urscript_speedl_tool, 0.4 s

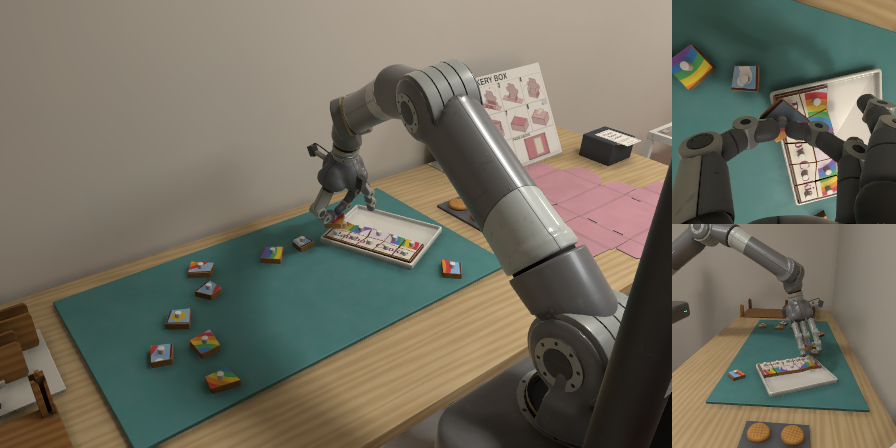R -1 710 1253, -12 97 22, 70 -7 71, 5, tips 0 -17 158, 30 94 176, 0 11 160, -30 98 175. Base. Camera 806, 0 51 86, 100 0 0

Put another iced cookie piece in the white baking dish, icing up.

speedl(in_tool([0.055, 0.211, 0.058, -0.25, -0.07, 1.04]), a=5)
rq_move(255)
set_thumb([0.000, 0.000, 0.000])
set_index([0.000, 0.000, 0.000])
set_middle([0.000, 0.000, 0.000])
set_ring([0.000, 0.000, 0.000])
set_base([0.000, 0.000, 0.000])
